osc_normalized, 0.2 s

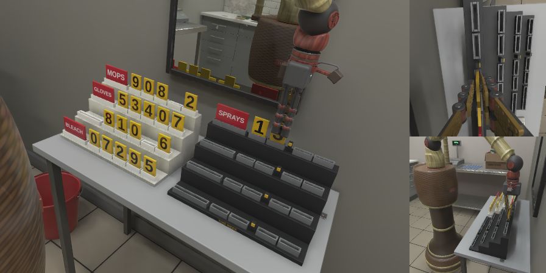R 775 -97 958, 0 1 -100, -96 -26 -1, 13. Base. Camera 131 -399 1272, 65 58 -49, 71 -69 13

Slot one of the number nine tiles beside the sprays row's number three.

[-0.003, 0.000, 0.010, 0.000, 0.000, 0.000, 0.77, 0.000, 0.000, 0.000]
